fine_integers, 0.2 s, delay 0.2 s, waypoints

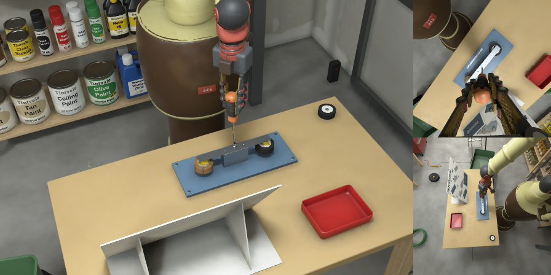R 474 3 252, 1 0 -100, 69 73 1, 30. Base. Camera 1492 -328 1166, -70 17 -70, 28 96 -4
47375,278,25233,11596,29113,83,3035,0,0,0

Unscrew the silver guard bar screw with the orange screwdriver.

47018,193,25286,18621,25195,31,2085,73,78,1
